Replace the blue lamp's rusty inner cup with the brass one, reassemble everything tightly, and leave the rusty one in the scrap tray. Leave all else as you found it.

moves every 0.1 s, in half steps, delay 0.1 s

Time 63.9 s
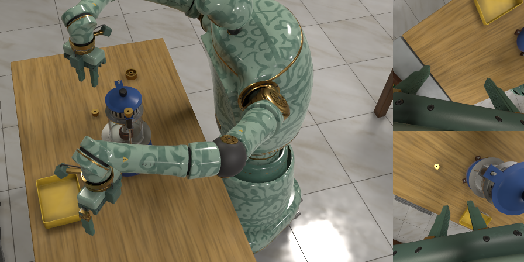C549 R436766527500600500586500449036e456726596 L458768418500600500542500591110e529726430

R545454443500536500500
R551464444500536500500
R555474443500536500500
R559484444500536500500
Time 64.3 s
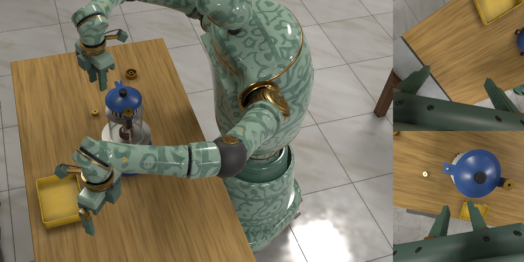C549 R448757512500600500565500424036e465720581 L458768418500600500542500591110e529726430

R563496446500534500500e523506453
R564510451500534502500e515516460
R563522455500536502500
R553534467500530500500
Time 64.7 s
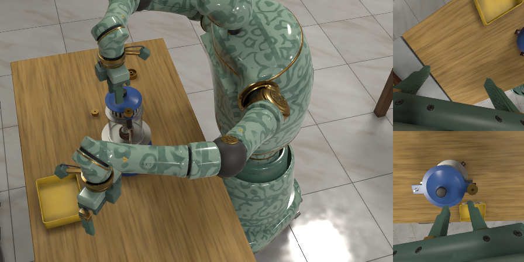C549 R460758502499600500545501411036e468721573 L458768418500600500542499591110e529726430

R539540477498524500500
R520538489
R506528499500504500500
R500514502
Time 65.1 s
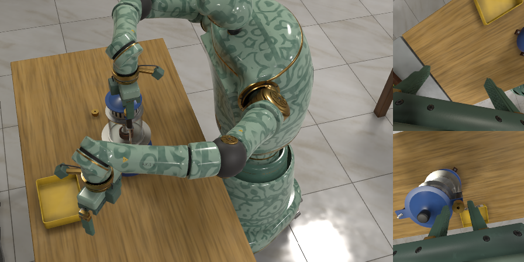C549 R467766498499600500532500405036e468727569 L458768418500600501542499591110e529726430

R502504500
hold
hold
R500498502500536500500
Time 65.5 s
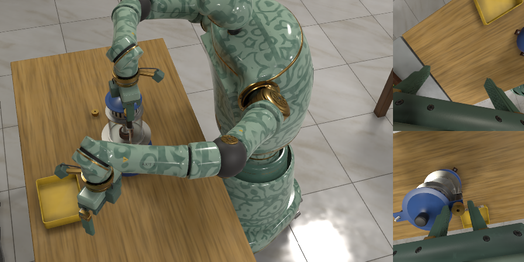C549 R467767498499600500532500405036e467728569 L458768418500600501542499591110e529726430

R500498502500572500500
R500498500500582500500
R502500500500582500500
R502500502500584500500
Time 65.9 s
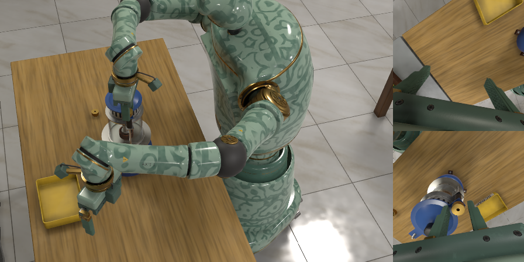C549 R467767498499600500481500402036e467729568 L458768418500600501542499591110e529726430

R502500502500584500500e495518495
R502498500500584500500
R502500500500576500500
R502500500500546500500
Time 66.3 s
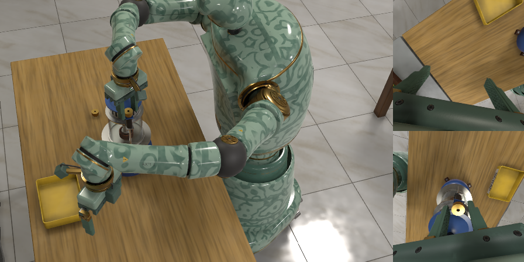C549 R467767498500600500426500433036e466732568 L458768418500600501542499591110e529726430

R502500500500516500500
R502498500
R502498502500498500464
hold
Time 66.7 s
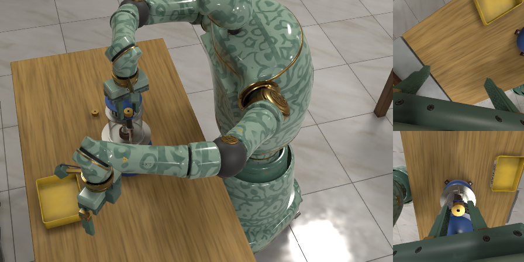C549 R467767498500600500417500444036e466733567 L458768418500600501542499591110e529726430

hold
hold
R500498500500494500500
R500498500500456500500
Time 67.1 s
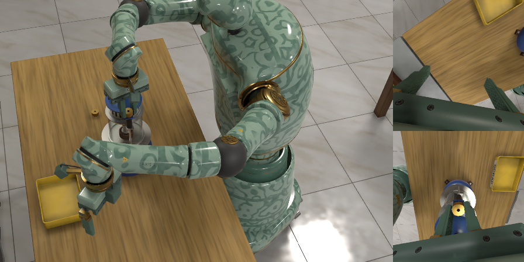C549 R467767498500600500418500443023e466733568 L458768418500600501542499591110e529726430

R500498500500416500500
R500498500500400500500
R500498500500400500500
R500498500500398500500
